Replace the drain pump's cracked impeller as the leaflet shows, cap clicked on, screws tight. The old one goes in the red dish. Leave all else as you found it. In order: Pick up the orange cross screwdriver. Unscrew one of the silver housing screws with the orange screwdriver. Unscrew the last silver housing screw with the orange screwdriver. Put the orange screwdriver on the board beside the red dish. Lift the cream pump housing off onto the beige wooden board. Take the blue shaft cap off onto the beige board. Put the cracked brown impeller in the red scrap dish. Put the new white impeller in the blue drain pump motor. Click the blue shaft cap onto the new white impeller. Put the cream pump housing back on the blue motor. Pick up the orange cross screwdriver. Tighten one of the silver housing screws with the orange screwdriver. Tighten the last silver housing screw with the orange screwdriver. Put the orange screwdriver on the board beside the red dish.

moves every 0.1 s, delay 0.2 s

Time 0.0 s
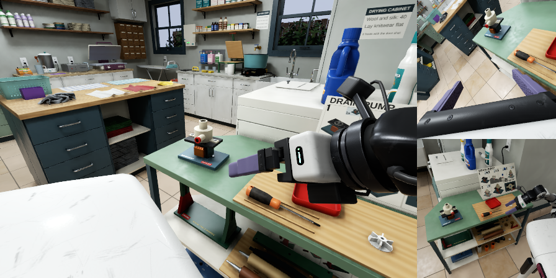C524 R519541317456560567590530532110e600561230 E557525

hold
R500499500
R500495500e500495500
R500489500e500489500
R500483500e500483500
R500479500e500479500
R500475500e500476500
R500472500e499474501
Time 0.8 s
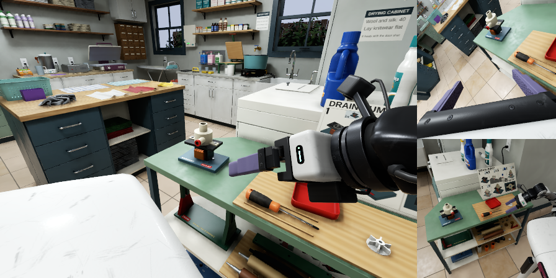C524 R519541317456560567590530532110e600559231 E557525

R500475500e499476501
R500479500e500479500
R500479500e500479500
R500479500e500479500
R500480500e500480500
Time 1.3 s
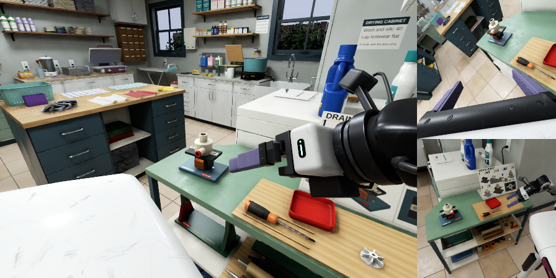C524 R519540317456560567590530533110e600558231 E557525

R500481500e500481500
R500481500e500481500
R500481500e500480500
R500480500e500479500
R500478500e500478500
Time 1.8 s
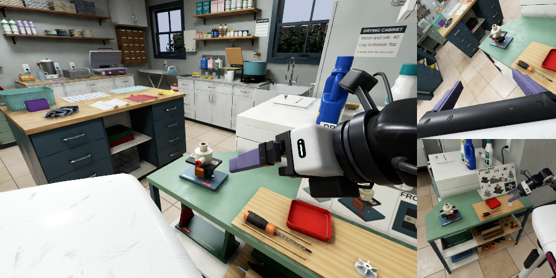C524 R519539317456560567590530532110e600558231 E557525

R500478500e500478500
R500478500e500478500
R500478500e500478500
R500478500e500478500
R500478500e500478500
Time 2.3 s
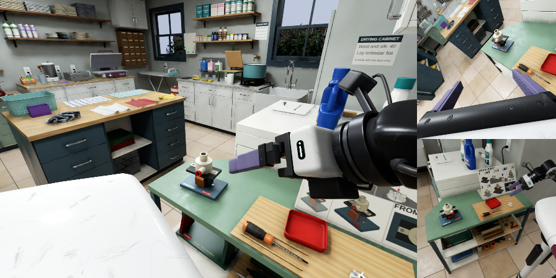C524 R519540317456560567590530532110e600558231 E557525

R500478500e500478500
R500479500e500479500
R500482500e500481499
R500487500e501485499
R500492500e501491499
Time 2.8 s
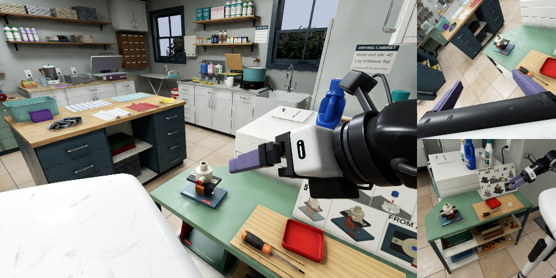C524 R519540317456560567590530532110e600559231 E557525

hold
hold
hold
hold
R500500500
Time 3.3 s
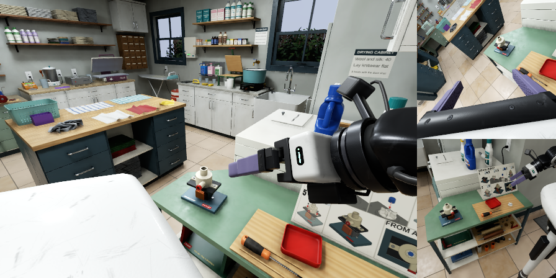C524 R519541317456560567590530533110e600561230 E557525

B500501505
B501503514
B501505526
B502508537
B502510547
B502512556
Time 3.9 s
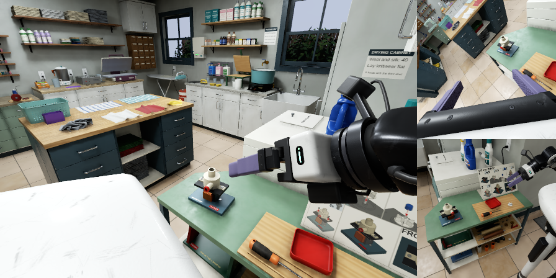C524 R519541317456560567590530533110e600561231 E557525

B502513564
B503514571
B503515576
B503516579
B503517580
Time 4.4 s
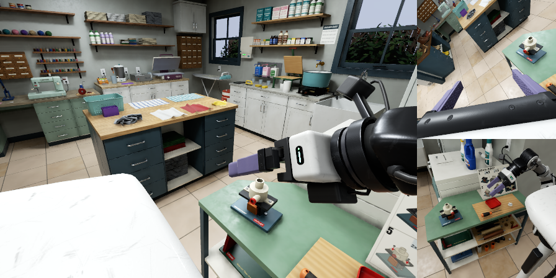C524 R519541317456560567590530533110e600561231 E557525

B503517579
B503516577
B503515573
B503514568
B502513561
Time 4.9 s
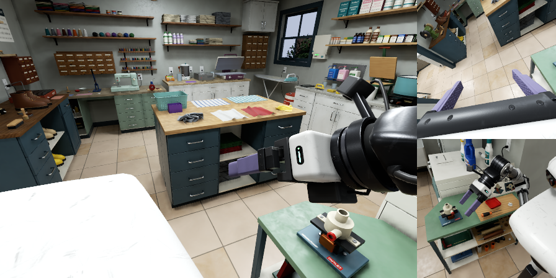C524 R519541317456560567590530532110e600561230 E557525

B502511553
B502509544
B502506533
B501504522
B500502510
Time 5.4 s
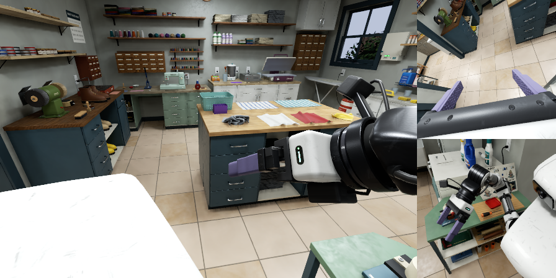C524 R519541317456560567590529532110e600560230 E557525

hold
hold
hold
hold
hold
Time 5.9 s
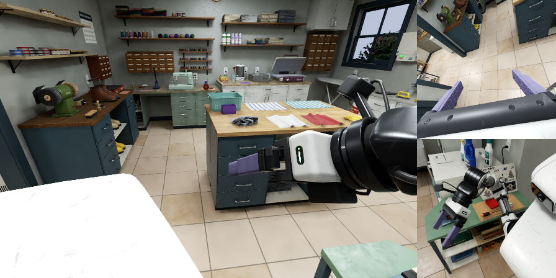C524 R519541317456560567590530532110e600561230 E557525

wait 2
E489503
E466510
E435519
E402529
E374537
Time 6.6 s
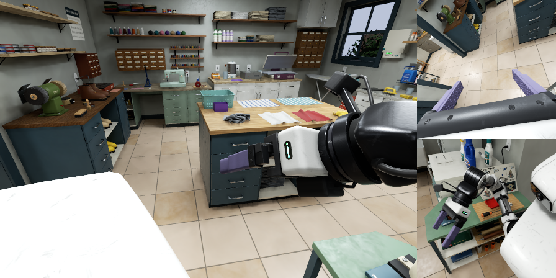C526 R509541319449560562586530542110e599560242 E550526

E352543
E341546
E339547
E349544
E368539
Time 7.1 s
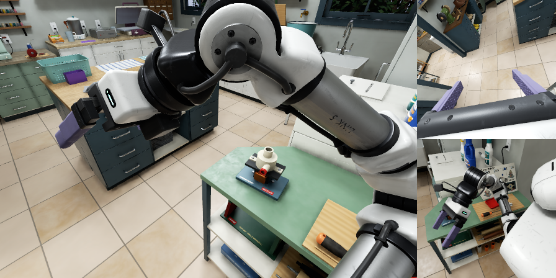C538 R444536305421560512535530589110e563555309 E508539

E395531
E429521
hold
hold
hold
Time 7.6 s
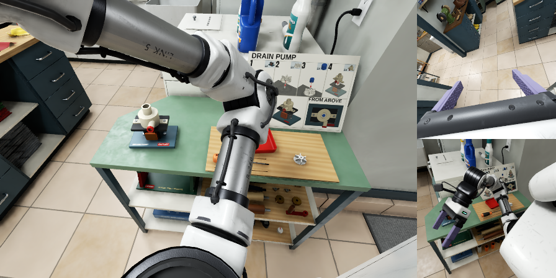C547 R414533270426560470485530594110e514552333 E477548

hold
hold
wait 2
R503505509501500497493
R507510519502501494478
R511517533503502491500
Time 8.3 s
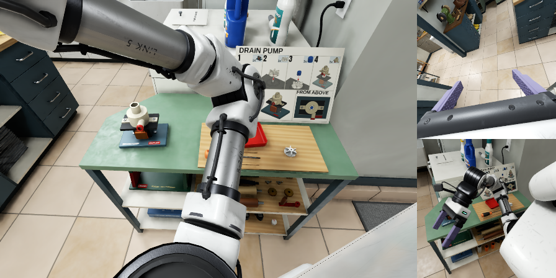C548 R413534270427561469484529594110e513553334 E476548

R515522543504502488469
R518526550505502485500
R521528552505502484487
R524528552505502484500
R527527551505502484494
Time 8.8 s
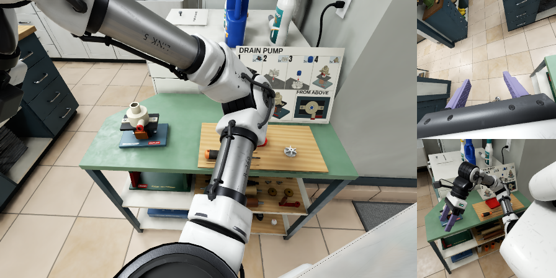C548 R421545292442577476493525597062e520558333 E476548

R530526550506502483500e519498492
R532526549506502483500e532481482
R535525547505502483500e539466473
R539524545504502484500e536463470
R541525543504501484500e527471474
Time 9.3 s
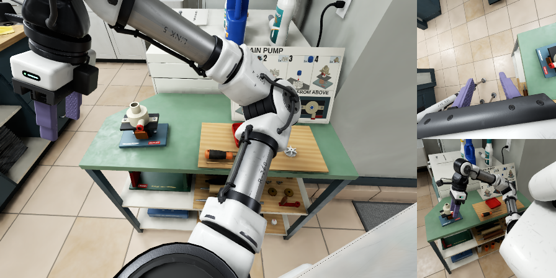C548 R437559317466593485503517598056e534553326 E476548

R541528540504501483500e520476478
R542530537503501483500e513486485
R543531534503501483500e511493489
R544534531503501483500e510488486
R545536527502500483500e509488487
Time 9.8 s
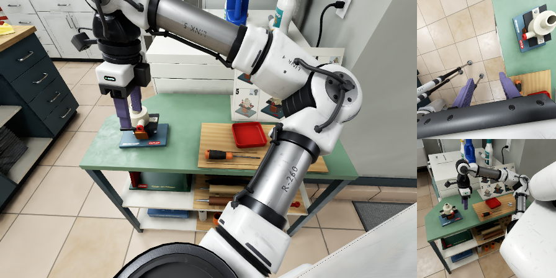C548 R458574338495599490508510599056e544544316 E476548

R545538524502500483500
R544539522501500483500
R544540521501500483500
R544540520501500483500
R544539520501500484500
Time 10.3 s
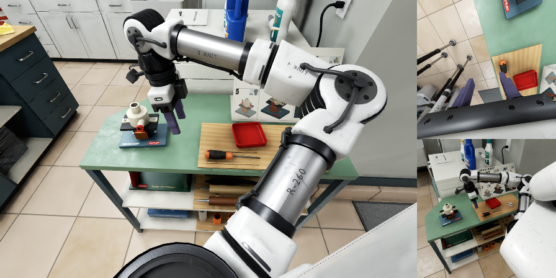C548 R482593351525597492511505599056e548543312 E476548

R543539520501500484500e499499500
R539539518501500485500e495493501
R533538515501500487500e494499505
R521533510501499492500
R509526505501499496500
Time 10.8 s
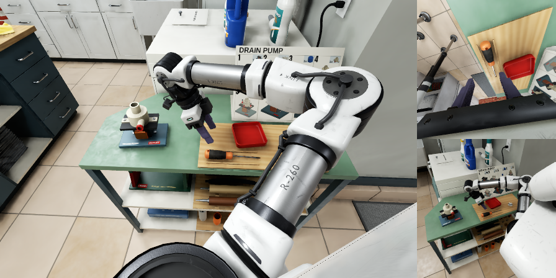C548 R503613360550587493512501599056e547543313 E476548

R502515502
hold
R499500500
hold
hold
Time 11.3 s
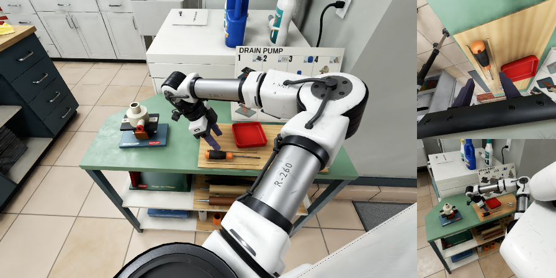C548 R506620362553585494511500599056e547546314 E476548

hold
R497506500500499500497
R494513500500497500500
R491520500500495500500
R490523499500495500500
R492522499
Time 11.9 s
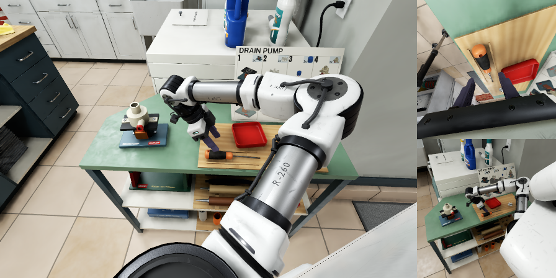C548 R503625362553585496507500600053e546549316 E476548

R495518500500498500500
R498516500
R499514500
R500509500
hold
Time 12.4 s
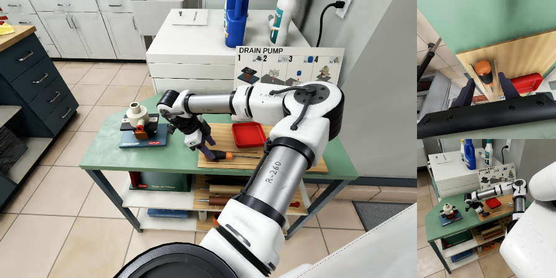C548 R501634361553585498504500600053e544554319 E476548

hold
R500500500500500500460
R500500500500500500460
R500500500500500500460
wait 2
R500500500500500500460
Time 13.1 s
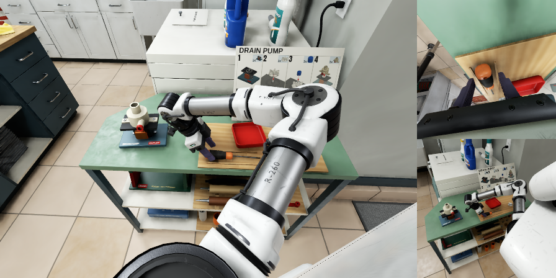C548 R501635361553585498504500600043e544554319 E476548

R501500500500500500470
hold
hold
R502506501
hold
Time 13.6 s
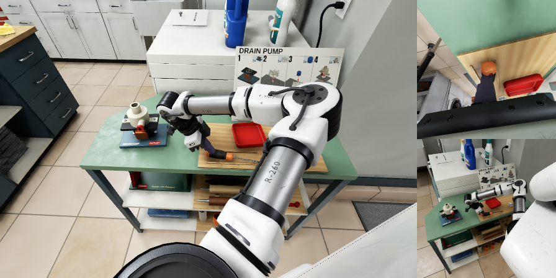C548 R501634361553585498504500600000e544553319 E476548

hold
R502506501500500500520
hold
hold
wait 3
R502503500
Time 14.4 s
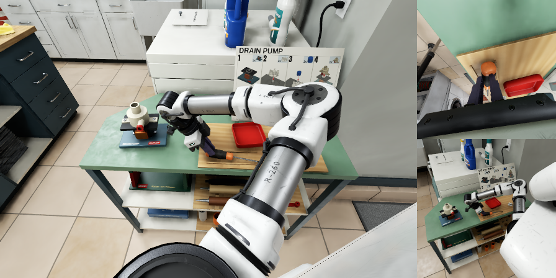C548 R501634362553585498504500600020e544553319 E476548

R502500501
R501496501
R501493500
R500489500500500500517
R500485500
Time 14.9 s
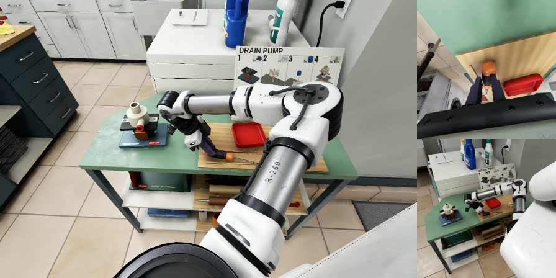C548 R501633362553585498504500600020e544552319 E476548

R500483500500500500534
R500482500
R500486500
hold
R500499500
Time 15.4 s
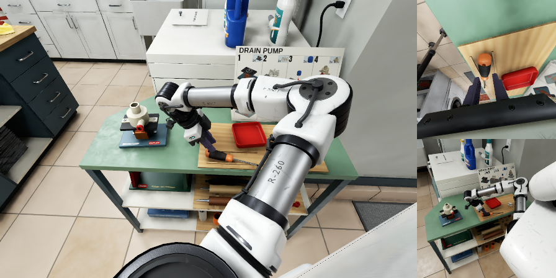C548 R501625361553585498504500600042e544548317 E476548

R500500500
hold
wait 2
R498508500500508500500
R496516500500515500497
R495520500500515500500
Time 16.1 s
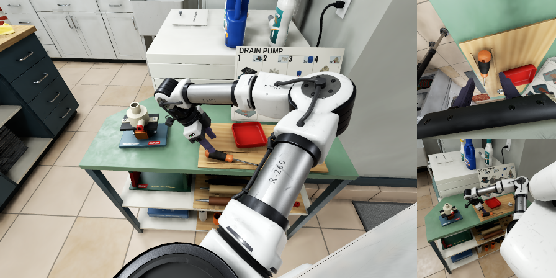C548 R501624361553585497504500600054e544548317 E476548

R497519500501510500500e494508507
R498518500501505501500e493500505
R499516500e495499503
R500510500
R500503500500500500500
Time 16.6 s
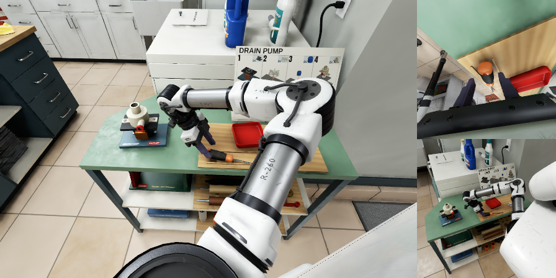C548 R499634361551585488523500597051e540552321 E476548

hold
R500500500500500500460
R500500501500500500460
R500500500500500500463
hold
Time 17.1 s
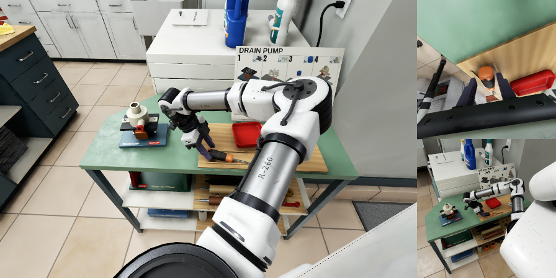C548 R499635361551585488524500597030e540552321 E476548

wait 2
R500500500500500500510
R500500500500500500504
R500498500
R500495500
R500492500
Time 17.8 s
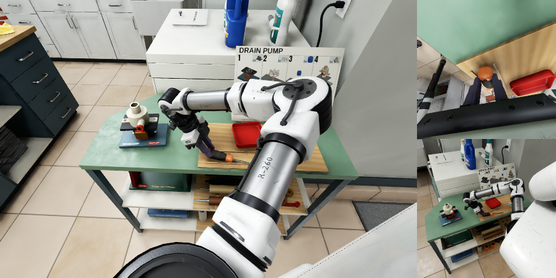C548 R499635361551585488523500597034e540552321 E476548

R500491500
R500489500500500500512
R500486500
R500483500500500500525
R500482500
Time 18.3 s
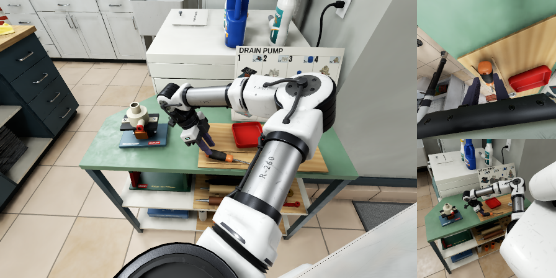C548 R499630361551585488523500597032e540549320 E476548

R500486500
R501493500
hold
R500500500
hold
